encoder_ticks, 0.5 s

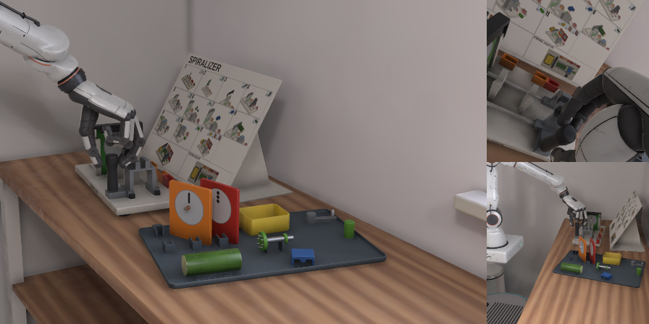R joints -28 -2 121 -48 43 51, 551 188 935, -1 -1 -100, 99 -15 -1, 33, tips 21 39 176, 34 94 178, 9 94 177, -14 57 94, -31 55 84. Torso joints 416. Base. Camera 74 -1493 1450, 42 86 -29, 90 -43 2
1730,2026,3420,1497,2540,2624,33,21,39,176,34,94,178,9,94,177,-14,57,94,-31,55,84,416,0,0,2048

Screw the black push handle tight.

1816,1999,3447,1848,2379,2131,33,21,39,176,34,94,178,9,94,177,-14,57,93,-30,55,84,416,0,0,2048
